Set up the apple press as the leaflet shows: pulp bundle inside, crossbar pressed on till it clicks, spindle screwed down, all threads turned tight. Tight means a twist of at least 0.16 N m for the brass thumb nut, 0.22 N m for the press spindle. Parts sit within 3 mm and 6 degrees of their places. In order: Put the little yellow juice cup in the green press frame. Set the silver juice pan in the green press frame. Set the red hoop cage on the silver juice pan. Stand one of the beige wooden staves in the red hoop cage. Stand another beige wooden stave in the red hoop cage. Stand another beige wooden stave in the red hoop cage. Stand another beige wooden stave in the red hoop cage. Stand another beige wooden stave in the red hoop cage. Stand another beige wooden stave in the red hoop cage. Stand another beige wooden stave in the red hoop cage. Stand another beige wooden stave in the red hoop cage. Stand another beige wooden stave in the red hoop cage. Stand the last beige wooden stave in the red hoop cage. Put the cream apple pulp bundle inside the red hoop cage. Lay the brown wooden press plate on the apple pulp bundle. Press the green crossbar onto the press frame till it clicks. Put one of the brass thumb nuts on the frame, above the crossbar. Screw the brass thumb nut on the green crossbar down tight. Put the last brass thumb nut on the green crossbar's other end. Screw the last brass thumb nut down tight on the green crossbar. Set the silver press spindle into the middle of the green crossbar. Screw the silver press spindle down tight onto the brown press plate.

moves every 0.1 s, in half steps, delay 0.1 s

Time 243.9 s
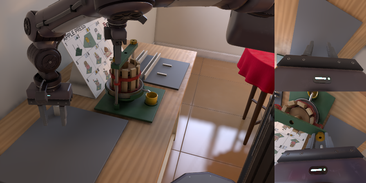C534 R488609464500600500522500403029e541511508 L447629396500600500400500497042e499522356

R504502502
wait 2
R504502502500546500500e497512497
R504502502500590500500
R503502503500604500500
R503502503500606500500e497518500
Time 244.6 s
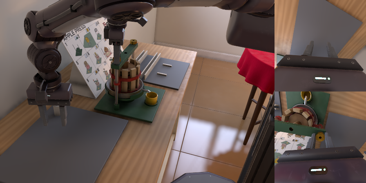C534 R488609464500600500489500401029e541513509 L447629396500600500400500497042e499522356

R503502503500606500500e497506494
R503502503500608500500e499502496
R504502504500608500500e499502496
R504502504500606500500e499502496
R504502504500606500500e499502496
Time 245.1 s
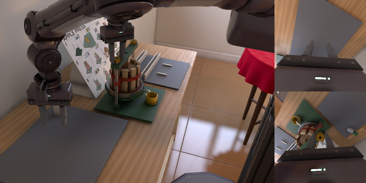C534 R488609463500600500410500457029e541515510 L447630396500600500400500497042e499522357

R504502504500606500500e499502496
R504502504500606500500e497508494
R505502506500608500500e497506494
R507502504500608500500e497504494
R507502504500606500500e497506494
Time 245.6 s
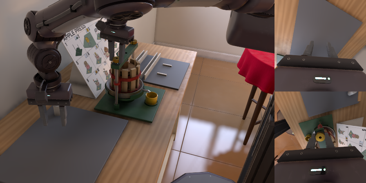C534 R487609464499600500416500554029e541515510 L447629396500600500400500497042e499522356

R507502504500606500500e497502491
R507502504499606499500e497508494
R508502503499606499500
R508502503500598500500e497524500
R507502502499562499500e497510494
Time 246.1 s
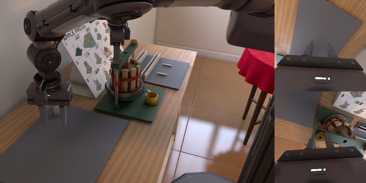C534 R487609464499600500501500600029e541517511 L447629396500600500400500497042e499522356

hold
hold
hold
R504498502500500500500
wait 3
R504498502500500500510
R504498502500500500508
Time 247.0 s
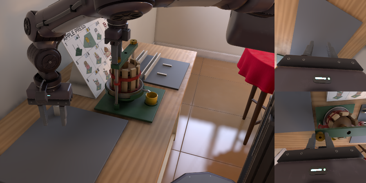C534 R487609464499600500528500596028e541517510 L447629396500600500400500497042e499522356

hold
hold
R503498500500498500500
R504500502500464500500
R506502503500422500500
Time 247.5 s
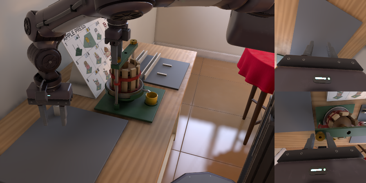C534 R487609464500600500524500597036e541517510 L447629396500600500400500497042e499522356

R506500500500402500500e499474484
R506498500500396500500
R504498502500396500500
R503498500500396500500
R501498501500396500500e501472477
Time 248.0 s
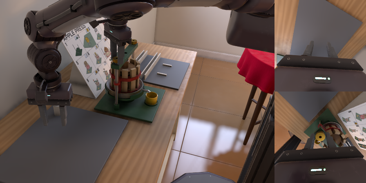C534 R488610464500600500435500576036e541511508 L447629396500600500400500497042e499522356

R504498502500396500500
R504498502500396500500
R503498500499398501500
R503498500499398501500e499494490
R504498502500396500500e497502494
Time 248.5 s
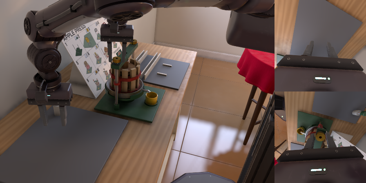C534 R488609464500600500401500485036e542503504 L447629396500600500400500497042e499522356

R503498503500396500500e497504494
R501498501499396501500e499504496
R503498500499396501500e497502491
R504498502501396501500e497502491
R504498502501396501500e497504494
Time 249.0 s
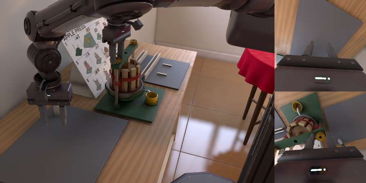C534 R487609464500600500459500409036e542502503 L447629396500600500400500497042e499522356

R503498500500398500500e497508497
R503498500500398500500e497510500
R504498502500396500500e499502496
R504498502500396500500e499500493
R504498502500396500500e499500493
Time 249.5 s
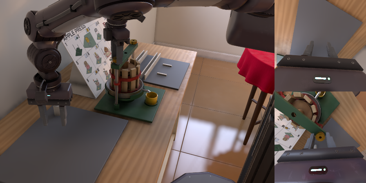C534 R488609464500600500555500416036e542502503 L447629396500600500400500497042e499522356

R504498502500396500500e497504494
R503498500500396500500e496512498
R503498500499396499500e497508497
R503498503500396500500e499500493
R501498501499396501500e499500493
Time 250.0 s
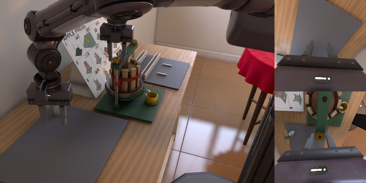C534 R488609464500600500600500501036e542503503 L447629396500600500400500497042e499522356

R504500502500400500500
R504498502500432500500
R503496500500474500500
hold
R503500503500500500487
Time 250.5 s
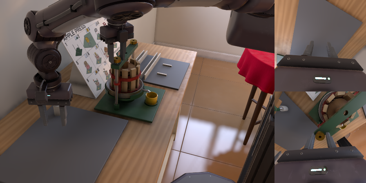C534 R488609464500600500581500558036e543500501 L447629396500600500400500497042e499522356

hold
hold
hold
hold
R504498502
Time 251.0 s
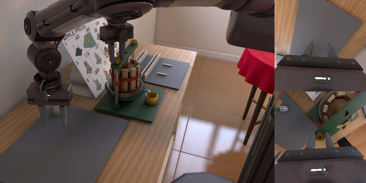C534 R487609464501600500581500558029e543500501 L447629396500600500400500497042e499522356

R504498502500504500500
R504498502500538500493
R504498502500580500504
R504498502500600500500
R504498502500604500500
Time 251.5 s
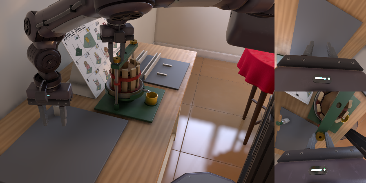C534 R487609464501600500598500521029e542502503 L447629396500600500400500497042e499522356

R504498502500604500500
R504498502500606500500
R504498502500606500500
R504498502500604500500
R504498502500606500500
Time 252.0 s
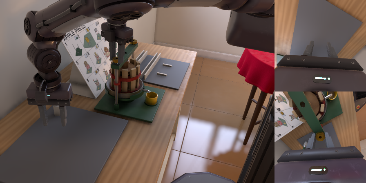C534 R488609464500600500570500428029e541511508 L447629396500600500400500497042e499522356

R504498502500606500500e497518500
R504498502500604500500e496504490
R504498502500604500500e497500491
R504498502500606500500e497502491
R504498502500606500500e496506490
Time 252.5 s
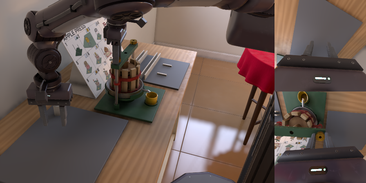C534 R488609464500600500476500403029e541515510 L447630396500600500400500497042e499522356

R503498503500606500500e497506494
R503498503500604500500e497500491
R503498503500604500500e499502496
R503498503500606500500e497506494
R503498503500606500500e497500491
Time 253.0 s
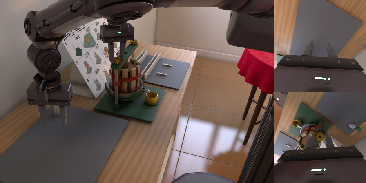C534 R487609464500600500405500469029e541515510 L447629396500600500400500497042e499522356

R503498503500606500500e497502491
R504498502500604500500e497502491
R504498502500606500500e497500491
R504498502500606500500e497500491
R504498502500604500500e497502491
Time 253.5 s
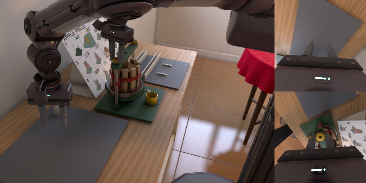C534 R487609464500600500424500565029e541515510 L447629396500600500400500497042e499522356

R504498502500604500500e499502496
R504498502500606500500e497506494
R504498502499606499500
R504498502500602500500e497526500
R504498502500568500500
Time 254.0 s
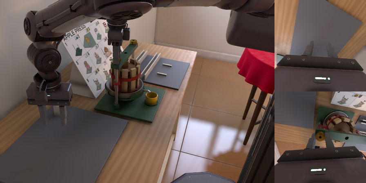C534 R487609464500600500515500599029e541516510 L447629396500600500400500497042e499522356

R504498502500526500500
hold
hold
R504498502500500500510
R504498502500500500508
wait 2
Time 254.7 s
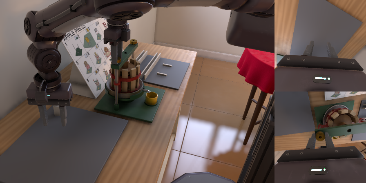C534 R487609464500600500535500594029e541519510 L447629396500600500400500497042e499522356

hold
hold
R503498500500484500500
R504498502499442501500
R504498502499408501500e499474487
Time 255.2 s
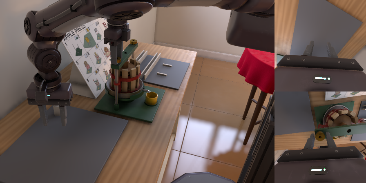C534 R487609464500600501530499595037e541518510 L447629396500600500400500497042e499522356

R504498502500396500500
R503498500500396500500
R503498500500396500500
R504498502500394500500e501470480
R504498502500396500500
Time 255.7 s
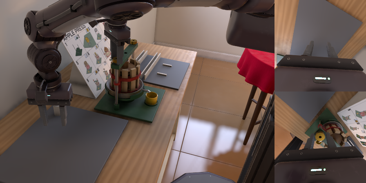C534 R487609464500600500440500580037e541511508 L447629396500600500400500497042e499522356

R501498501499396501500
R503500500499396501500e502474479
R504498502500394500500e502478479
R504496502501396501500e499496490
R504498502499396501500e497504497
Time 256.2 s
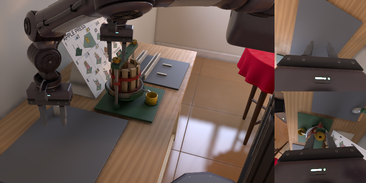C534 R487609464500600500400500490037e542503503 L447629396500600500400500497042e499522356

R503500503500396500500e499504496
R503500503500396500500e497506494
R503498500500394500500e497504494
R503498500499394501500e499500493
R504498502499396501500e499502496
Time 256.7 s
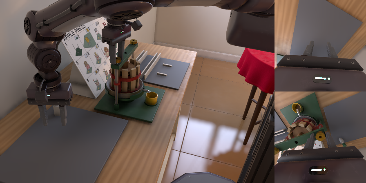C534 R487609464500600500455500411037e542503503 L447629396500600500400500497042e499522356

R504498502500396500500e497506497
R504498502500396500500e496508496
R503500500500394500500e497506494
R503498500499394501500e499502493
R504498502499396501500e499502496
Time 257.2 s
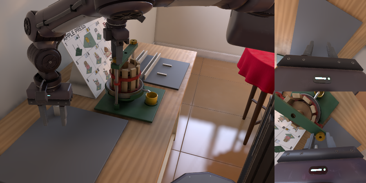C534 R487609464501600500552500415037e542503503 L447629396500600500400500497042e499522356

R504498502500396500500e497506497
R504498502500394500500e496508496
R503500500500394500500e497506494
R503500503500396500500e499506496
R504498502500396500500e499502493
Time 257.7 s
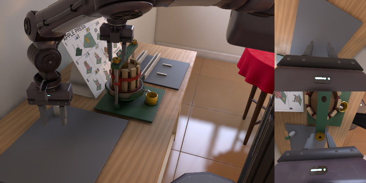C534 R488609464501600500600499499037e542502503 L447629396500600500400500497042e499522356

R504496502500412500500
R503498500500454500500
hold
hold
R504498502499500501486
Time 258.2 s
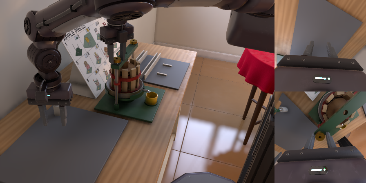C534 R488609464501600500582499557037e542501501 L447629396500600500400500497042e499522356

R504498502
hold
hold
hold
hold
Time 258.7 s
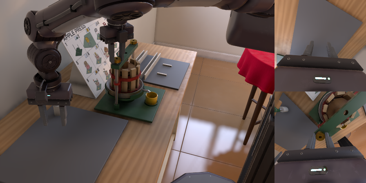C534 R487609464500600500582500557029e543501502 L447629396500600500400500497042e499522356

R504500502500518500500
R504500502500558500493
R504500502500592500500
R504500502500604500500
R504500502500604500500
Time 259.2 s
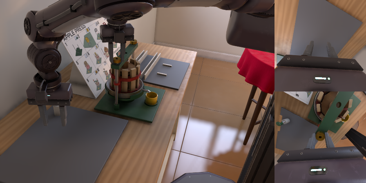C534 R487609464500600500598500520029e542504504 L447629396500600500400500497042e499522356

R504500502500604500500
R504500502500606500500
R504500502499606499500
R504500502499604499500
R504500502500606500500e496518496
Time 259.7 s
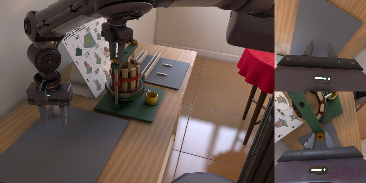C534 R487609464500600500569500427029e541513509 L447629396500600500400500497042e499522356

R504500502500606500500e497506494
R504500502500604500500e499502496
R504500502500604500500e499502496
R504500502500606500500e497508494
R504500502500606500500e499502496
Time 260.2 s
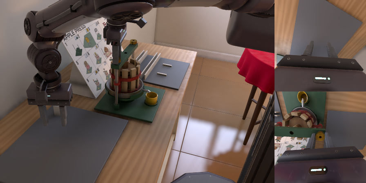C534 R487609464500600500475500403029e541515510 L447630396500600500400500497042e499522356

R504500502500606500500e499496493
R504500502500606500500e499502496
R504500502500604500500e497506494
R504500502500604500500e497506494
R504500502500606500500e499502496
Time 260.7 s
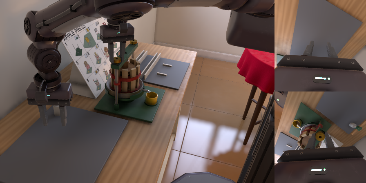C534 R487609464500600500404500471029e541515510 L447629396500600500400500497042e499522356

R504500502500606500500e499502496
R504500502500606500500e499502496
R504500502500604500500e499502496
R504500502500604500500e497502491
R504500502500606500500e497508494
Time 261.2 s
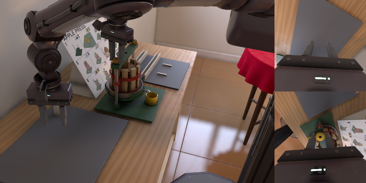C534 R487609464500600500425500566029e541515510 L447629396500600500400500497042e499522356

R504500502500606500500e499502496
R504500502500606500500
R504500502500606500500e497524500
R504500502500588500500
R504498502500546500500
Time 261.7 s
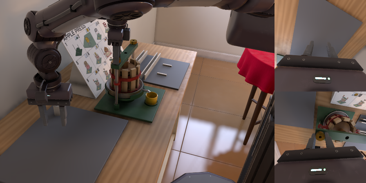C534 R487609464500600500517500599029e541517510 L447629396500600500400500497042e499522356

hold
R504498502500502500500
hold
hold
R504498502500500500510
R504498502500500500508
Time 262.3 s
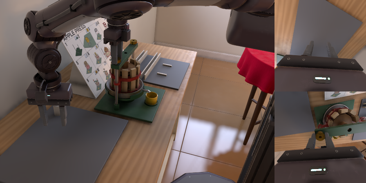C534 R487609464500600500537500593029e541519511 L447629396500600500400500497042e499522356

hold
hold
R503498500500482500500
R501500501500442500500
R503500500500408500500e499476487
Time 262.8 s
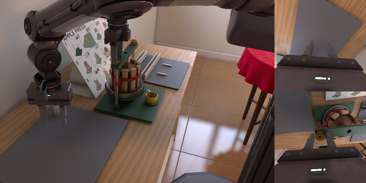C534 R487609464500600500526500597037e541519510 L447629396500600500400500497042e499522356

R504498502500396500500
R504496502500394500500
R504498502499394501500e499472482
R504498502499394501500
R504498502500396500500
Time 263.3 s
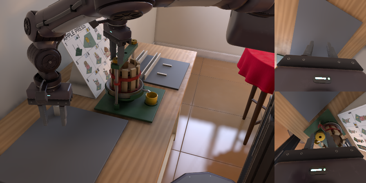C534 R488610464500600500432500574037e541511508 L447629396500600500400500497042e499522356

R503498500500396500500
R503498500500396500500e501474475
R504498502500396500500
R504498502499394501500e500490489
R503498500499394501500e499502496
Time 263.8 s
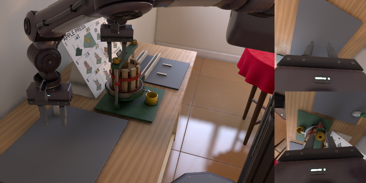C534 R488609464500600500402500482037e542503503 L447629396500600500400500497042e499522356

R503500503500396500500e499506499
R503500503500396500500e497508497
R503498500499396501500e497506497
R503498500499396501500e497504494
R504498502501394501500e499500493
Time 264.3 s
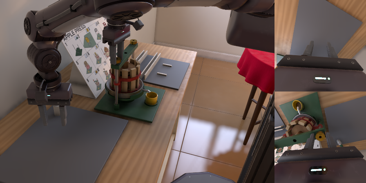C534 R487610464500600499463499407037e542503503 L447629396500600500400500497042e499522356

R504498502501394501500e497504494
R503498500500394500500e496510496
R503500500500396500500e497508497
R504500502500396500500e499500493
R504498502500394500500e499504496
